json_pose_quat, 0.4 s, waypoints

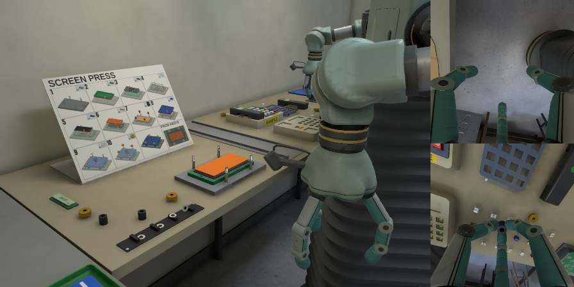R 145 -641 900, 0 0 -100, -71 -71 0, 13, tips 0 -15 146, 12 7 147, -13 7 147. L 304 505 921, -1 1 -100, 20 -98 -1, 95, tips 0 55 146, 48 -28 146, -48 -27 147. Base. Camera 430 952 1229, 8 -94 -34, -100 -9 0
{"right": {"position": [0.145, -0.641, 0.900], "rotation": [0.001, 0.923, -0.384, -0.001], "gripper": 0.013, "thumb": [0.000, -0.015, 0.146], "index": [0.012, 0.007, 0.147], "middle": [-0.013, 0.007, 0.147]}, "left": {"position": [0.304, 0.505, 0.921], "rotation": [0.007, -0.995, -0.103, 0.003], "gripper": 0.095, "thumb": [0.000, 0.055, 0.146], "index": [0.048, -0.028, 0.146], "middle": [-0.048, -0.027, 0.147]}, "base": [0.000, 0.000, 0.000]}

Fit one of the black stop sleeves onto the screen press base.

{"right": {"position": [0.222, -0.482, 0.901], "rotation": [0.000, 0.916, -0.402, -0.004], "gripper": 0.000, "thumb": [0.000, -0.012, 0.145], "index": [0.005, 0.002, 0.143], "middle": [-0.007, 0.003, 0.143]}, "left": {"position": [0.304, 0.505, 0.920], "thumb": [0.000, 0.056, 0.146]}}
